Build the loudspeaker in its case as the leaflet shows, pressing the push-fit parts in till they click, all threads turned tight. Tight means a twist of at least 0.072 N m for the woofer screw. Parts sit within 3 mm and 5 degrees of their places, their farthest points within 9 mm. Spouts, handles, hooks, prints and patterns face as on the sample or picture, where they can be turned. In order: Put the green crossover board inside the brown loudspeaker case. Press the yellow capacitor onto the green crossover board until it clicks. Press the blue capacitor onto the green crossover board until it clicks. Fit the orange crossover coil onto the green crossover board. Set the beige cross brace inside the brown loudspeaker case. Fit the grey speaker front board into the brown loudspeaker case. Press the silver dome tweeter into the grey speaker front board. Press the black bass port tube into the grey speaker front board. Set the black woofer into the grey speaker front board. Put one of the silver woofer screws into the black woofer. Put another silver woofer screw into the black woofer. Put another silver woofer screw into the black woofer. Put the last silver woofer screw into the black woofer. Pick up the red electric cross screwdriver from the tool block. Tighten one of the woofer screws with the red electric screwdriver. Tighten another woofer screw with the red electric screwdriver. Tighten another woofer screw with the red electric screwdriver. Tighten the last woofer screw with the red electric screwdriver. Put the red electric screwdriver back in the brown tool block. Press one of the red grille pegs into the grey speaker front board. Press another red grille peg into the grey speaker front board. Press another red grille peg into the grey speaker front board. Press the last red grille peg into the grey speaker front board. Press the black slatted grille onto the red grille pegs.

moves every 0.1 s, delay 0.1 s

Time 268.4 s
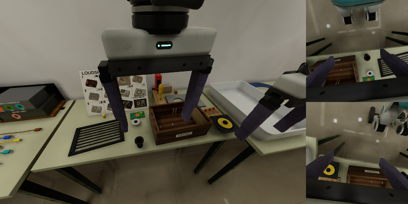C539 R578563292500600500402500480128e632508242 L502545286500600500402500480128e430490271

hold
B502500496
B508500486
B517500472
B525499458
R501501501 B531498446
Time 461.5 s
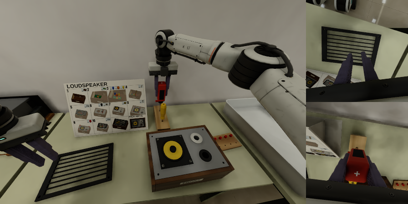C539 R511581366500600501599500511042e562522310 L413590284500600500414500449024e367525224

R500500500
R500507499
R500514500
R500520500
R500522500
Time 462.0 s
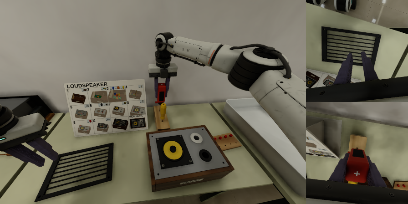C539 R511585366500600501599500511042e563523311 L413590284500600500414500449024e367525224

R500516500
R500509500
hold
hold
hold
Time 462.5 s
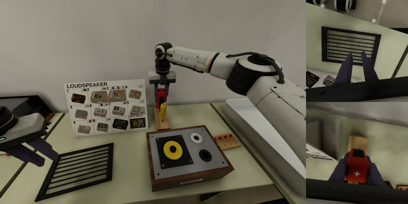C539 R511593366500600500599500511042e563527311 L413590284500600500414500449024e367525224

hold
R500500500500500500520
hold
hold
hold
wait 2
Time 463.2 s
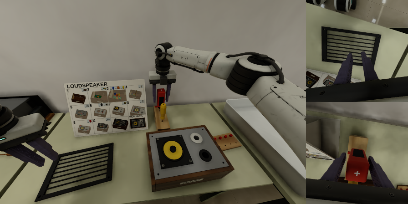C539 R511592366500600501599500511062e563527311 L413590284500600500414500449024e367525224

R500499499
R500495499
R500489500
R500479500
R500470500
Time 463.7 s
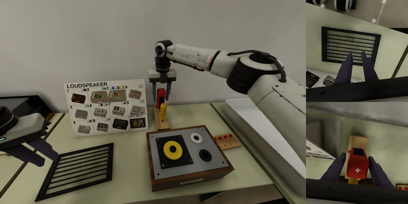C539 R511589366500600501599500511062e563526311 L413590284500600500414500449024e367525224

R501461500
R502456499500498500500
R507462495500494500500
R513473492500490500460
R522487488500483500460
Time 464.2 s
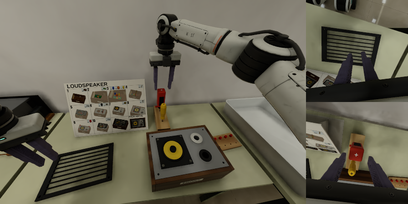C539 R513569364500600501599500517062e562517309 L413590284500600500414500449024e367525225

R529500483500477500460
R536512479500473500500e550505492
R540520477499470500478e551509489
R541523477499470500500e549512486
R541524477499471499500
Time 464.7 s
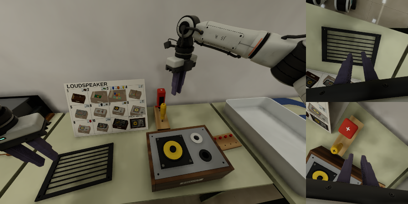C539 R531573354499600501579500561022e585517305 L413590284500600500414500449024e367525224

R541525477499473499500
R540526476499475500500
R540526477499477500500
R540527478499477500500
R539527478499476500500
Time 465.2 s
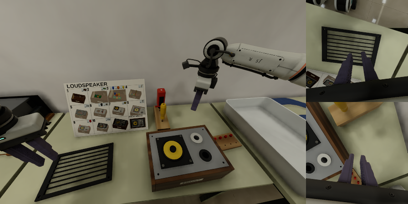C539 R553586342499600501542500591019e609526294 L413590284500600500414500449024e367525224

R538528477500475499500
R538529477500474499500
R537529478500474500500
R534529479499474500500
R530529481499475499500
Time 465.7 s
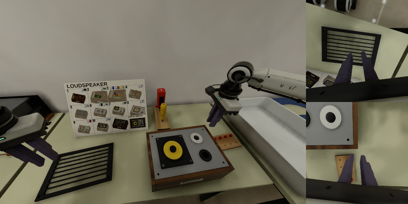C539 R574602330499600501495499600019e626534277 L413590284500600500414500449024e367525224

R524526485500478500500
R518522490500483500500
R510516494500489500500
R504511497500493500500
R501505500
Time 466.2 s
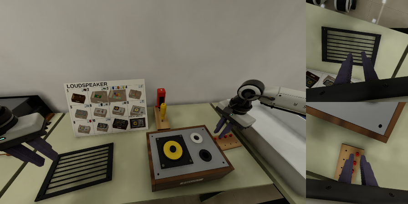C539 R584614323499600500464500593019e632537266 L413590284500600500414500449024e367525224

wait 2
R500500500
R500501500
R500505501500500499500
R501510502
R501515502
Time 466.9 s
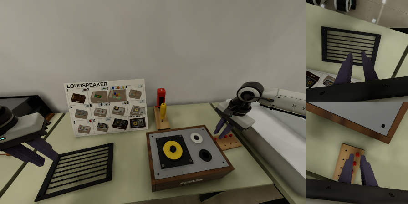C539 R584616324500600500462500593019e632537266 L413590284500600500414500449024e367525225

R501518501
R501515500
R500509500
hold
R500501500
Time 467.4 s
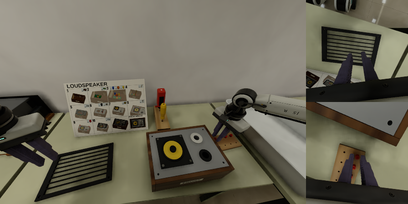C539 R585623324500600500462500593019e631539267 L413590284500600500414500449024e367525224

R500500500500500500482
hold
hold
R500500500
hold
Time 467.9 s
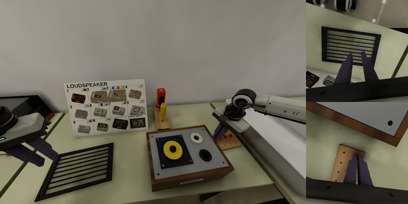C539 R585623324500600500462500593005e631539267 L413590284500600500414500449024e367525224

hold
R500494500
R500487500
R500477500
R500469500
R497460499e500490499 Le500500500
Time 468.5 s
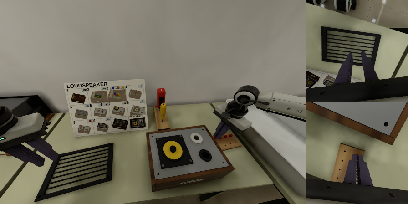C539 R585618324500600500462500593005e631538266 L413590284500600500414500449024e367525224

R493455496
R486458492
R479465487499499499500
R469473482
R461480478
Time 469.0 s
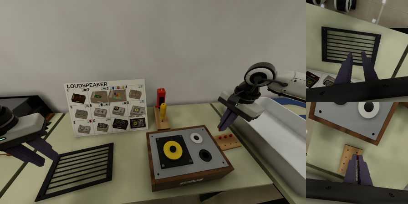C539 R579596321501600501462500592005e631534267 L413590284500600500414500449024e367525225

R457484475
R455485474
R454487473499499501500e483487525
R454489473e478486528
R454493473e474486530
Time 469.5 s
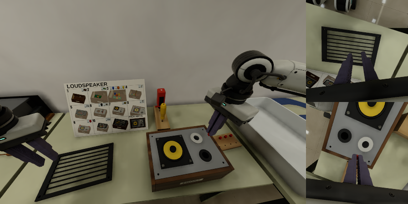C539 R556587308501600500461500592005e624529279 L413590284500600500414500449024e367525225

R453497473e468486532
R453501473e463487532
R453505473e458490532
R453508473e452489530
R453509473500499501500
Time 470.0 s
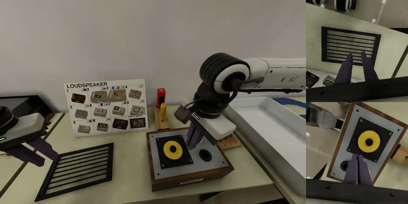C539 R531586293502600500460500592005e605521296 L413590284500600500414500449024e367525225

R455511475
R459512477
R468513482
R477513487
R486511493
